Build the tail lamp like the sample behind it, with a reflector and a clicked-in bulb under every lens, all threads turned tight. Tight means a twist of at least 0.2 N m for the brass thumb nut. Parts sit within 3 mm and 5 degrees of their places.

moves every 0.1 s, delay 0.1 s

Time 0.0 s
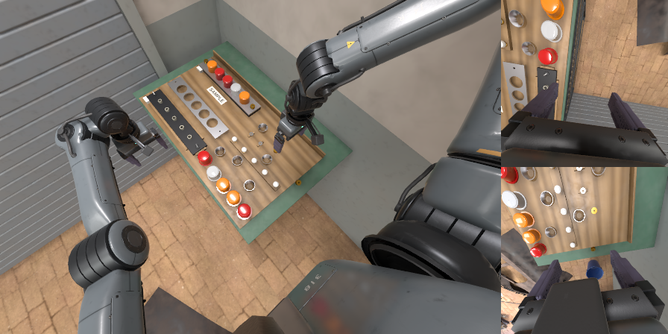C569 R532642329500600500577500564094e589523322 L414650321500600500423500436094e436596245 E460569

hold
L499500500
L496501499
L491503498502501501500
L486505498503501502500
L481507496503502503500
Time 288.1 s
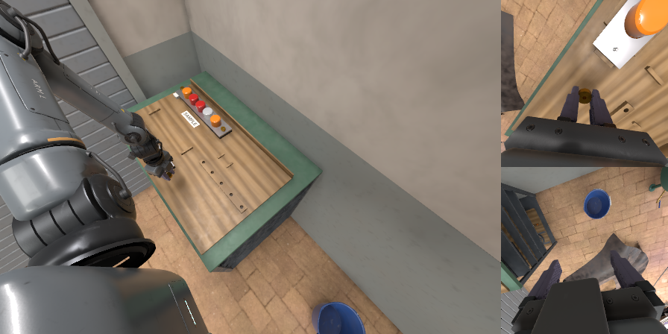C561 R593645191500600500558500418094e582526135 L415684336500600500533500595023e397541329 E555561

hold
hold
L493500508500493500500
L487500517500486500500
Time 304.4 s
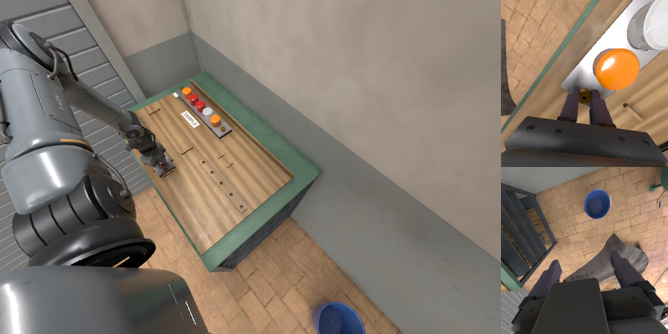C561 R593645191500600500558500418094e582526135 L398697354500600500539500592023e395555332 E555561

L500501500500553500500
L500501500500553500500
L500501500500553500500
L500501500500552500500
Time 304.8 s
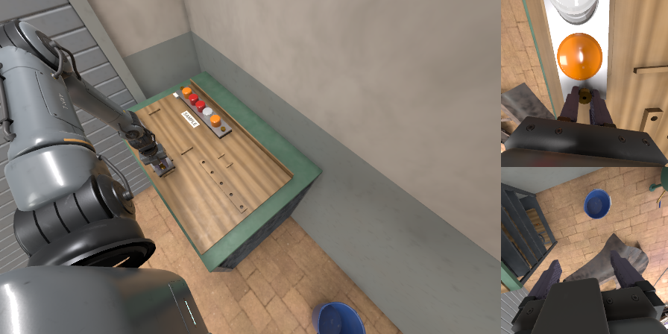C561 R593645191500600500558500418094e582526135 L398697354500600500594500535023e397554333 E555561

L500501500500552500500
L500501500500553500500
L500501500500553500500
L500501500500553500500
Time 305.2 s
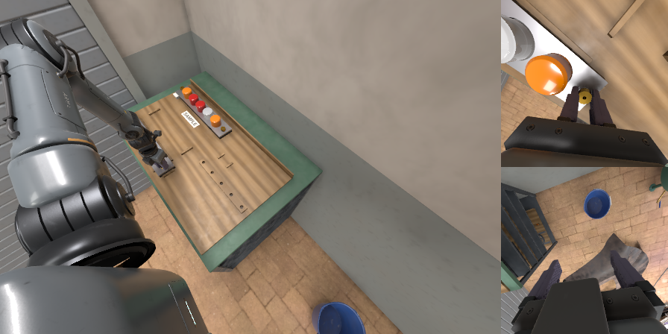C561 R593645191500600500558500418094e582526135 L398697354500600500590500457023e399554335 E555561

L500501500500552500500
L500501500500553500500
L500501500500553500500
L500501500500552500500
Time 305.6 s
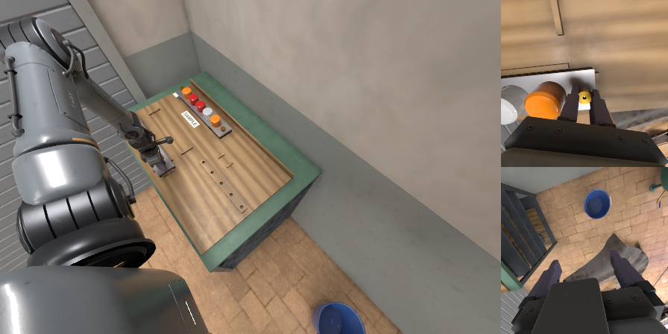C561 R593645191500600500558500418094e582526135 L398697354500600500532500405023e401554336 E555561

L500501500500552500500
L500501500500553500500
L500501500500553500500
L500501500500549500510
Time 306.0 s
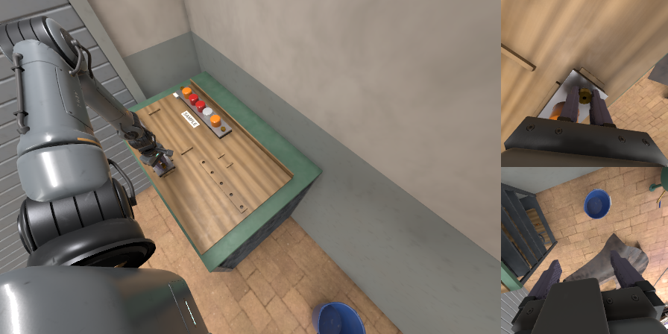C561 R593645191500600500558500418094e582526135 L398697354500600500455500411023e404553337 E555561

L500501500500530500500
L500501500500511500500
hold
hold
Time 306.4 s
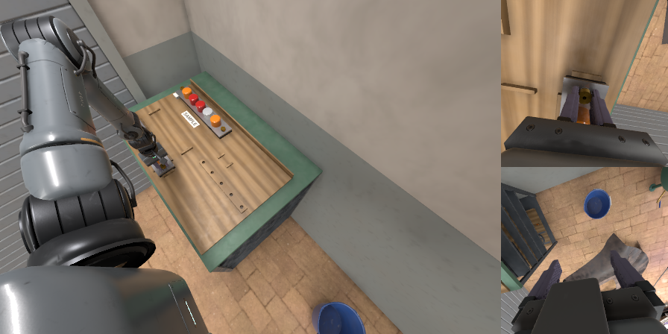C561 R593645191500600500558500418094e582526135 L398697355500600500425500433030e406553338 E555561

hold
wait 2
L500500500500478500500
L500500500500456500500
L500500500500450500500
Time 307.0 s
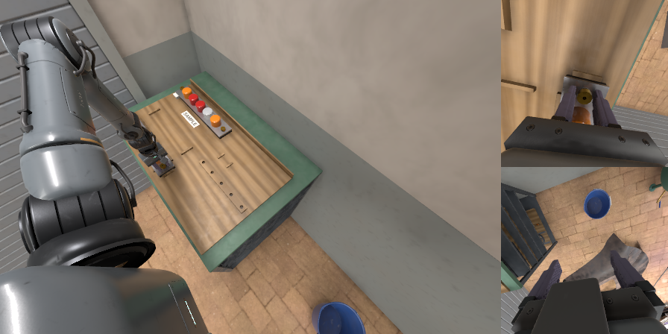C561 R593645191500600500558500418094e582526135 L398697355500600500436500424033e405554338 E555561

L500499500500450500500
L500499500500449500500
L500500500500449500500
L500501500500449500500
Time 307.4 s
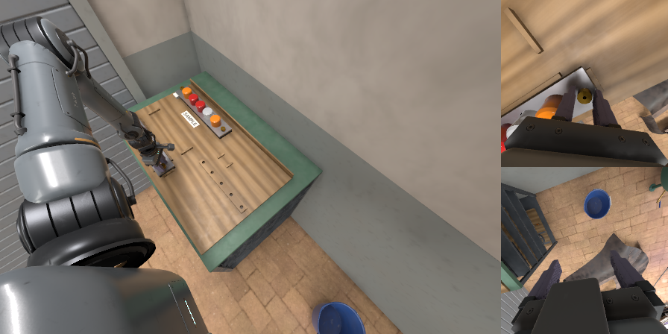C561 R593645191500600500558500418094e582526135 L398697355500600500508500400033e402554336 E555561

L500500500500449500500
L500500500500449500500
L500500500500449500500
L500500500500449500500
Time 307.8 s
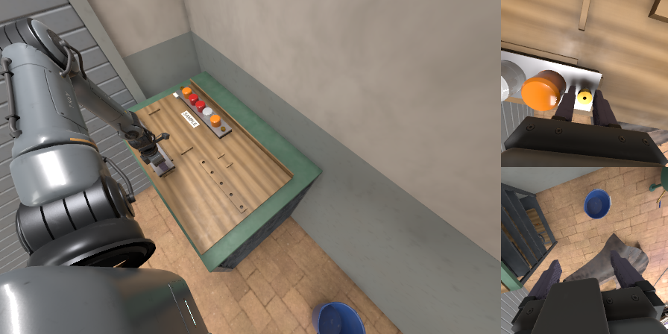C561 R593645191500600500558500418094e582526135 L398697355500600500576500435033e400554335 E555561

L500500500500449500500
L500500500500449500500
L500500500500449501500
L500500500500449500500
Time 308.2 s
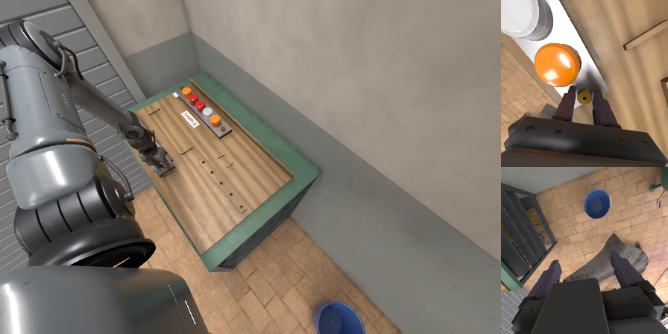C561 R593645191500600500558500418094e582526135 L398697354500600500600500508033e398554334 E555561

L500500500500449500500
L500500500500449500500
L500500500500449500500
L500500499500449500500
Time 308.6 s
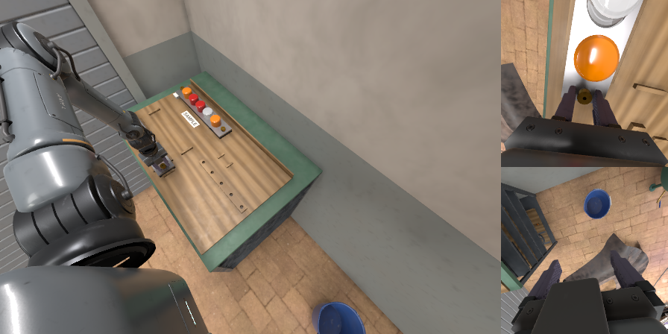C561 R593645191500600500558500418094e582526135 L398697355500600500565500576033e396555333 E555561

L500500500500449500500
L500500500500449500500
L500500500500449500500
L500500500500449500500
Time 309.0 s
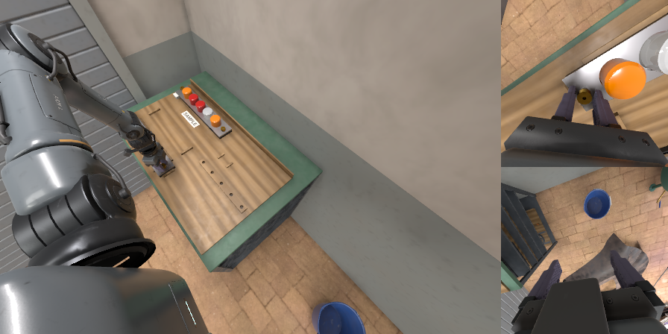C561 R593645191500600500558500418094e582526135 L398697355500600500492500600033e395555332 E555561

L500500500500449500500
L500500500500449499500
L500500500500449499500
L500500500500449500500
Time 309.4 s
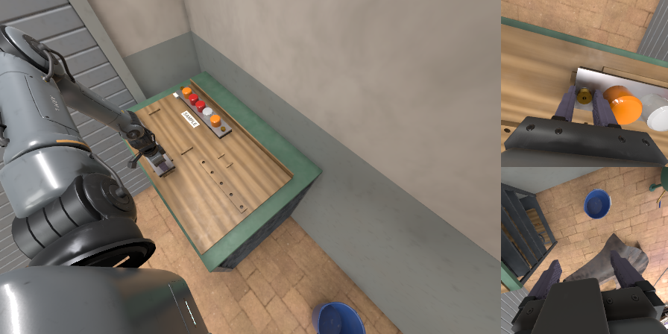C561 R593645191500600500558500418094e582526135 L398697354500600500423500564033e393555331 E555561

L500500500500449500500
L500500500500449500500
L500500500500453500500
L500500500500471500500
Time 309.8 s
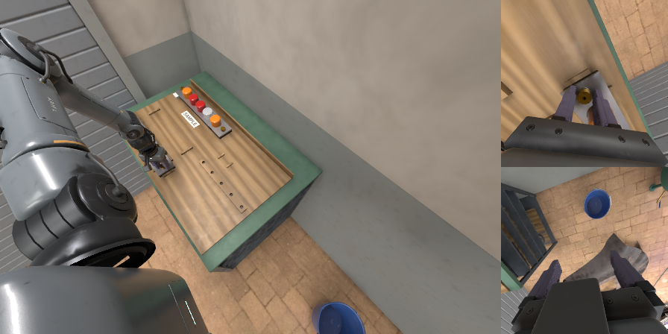C561 R593645191500600500558500418094e582526135 L398697354500600500400500491033e392556330 E555561

hold
L500500500
L500500500500500500485
hold
hold
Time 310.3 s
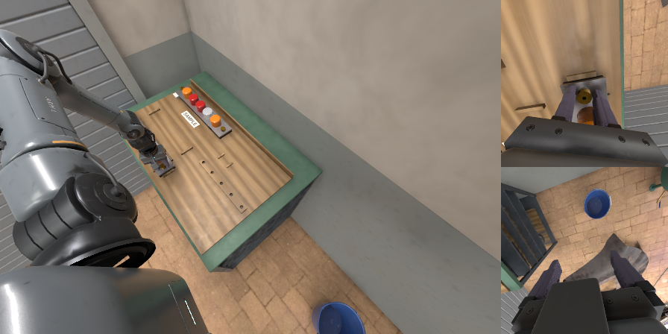C561 R593645191500600500558500418094e582526135 L398697354500600500406500466033e391556330 E555561

hold
L500500500
hold
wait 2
L500500500500522500500
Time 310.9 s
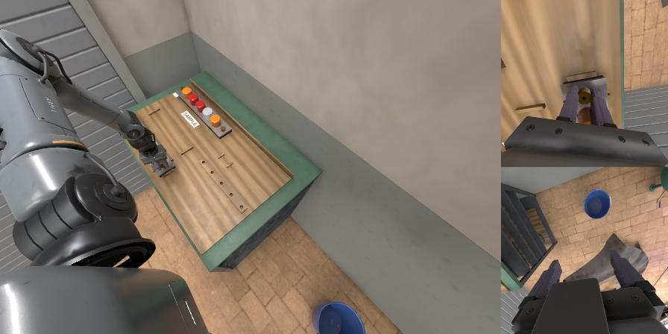C561 R593645191500600500558500418094e582526135 L398697354500600500406500466025e391556330 E555561

L500500500500544500500
L500500500500550500500
L500500500500550500500
L500500500500551500500
